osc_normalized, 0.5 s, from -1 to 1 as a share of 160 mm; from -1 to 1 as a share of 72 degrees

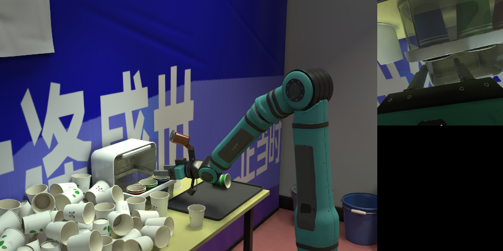R 717 -227 834, 98 -8 -17, 8 100 0, 65. Camera -174 1451 1462, 41 -88 -23, -91 -42 0

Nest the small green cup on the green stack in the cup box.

[-0.428, -0.323, 0.209, 0.011, 0.176, 0.017, -0.18]
